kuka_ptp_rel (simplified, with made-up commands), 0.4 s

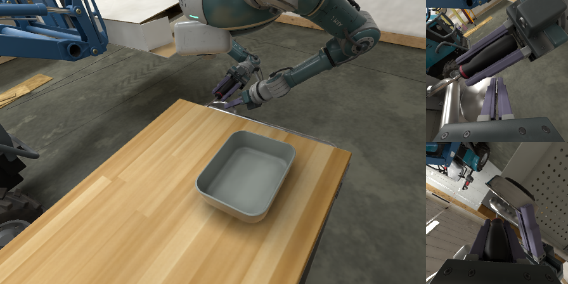R joints -18 25 -102 74 -115 -94 94, 62 -43 902, 92 39 0, -34 79 -51, 30. L joints -57 16 -30 114 -125 23 -116, 34 -38 844, 31 -76 -57, -93 -12 -35, 4. Torso joints 638. Camera 419 609 1395, -30 -66 -69, -84 53 -14

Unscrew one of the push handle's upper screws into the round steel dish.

R: PTP_REL {A1 2.83, A2 -0.29, A3 -4.58, A4 0.52, A5 3.46, A6 -2.10, A7 46.78}
R: GRIP(0.0)
L: GRIP(0.0)
